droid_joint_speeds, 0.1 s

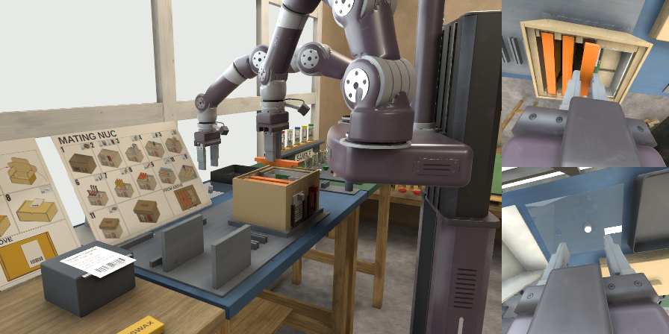R joints 18 63 14 50 0 53 2, 577 -356 90, 0 0 -100, -34 -94 0, 60. L joints -50 17 30 98 0 34 27, 300 -95 179, 0 0 -100, -38 -92 0, 19. Torso joints 756. Base. Camera 142 950 379, 20 -96 -21, -98 -21 -1

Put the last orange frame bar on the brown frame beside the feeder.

[0.00, -0.03, 0.01, 0.03, 0.00, -0.02, 0.00, 0.36, 0.00, 0.02, 0.02, 0.00, 0.04, -0.02, -0.01, 1.00, 0.001, 0.000, 0.000, 0.00]
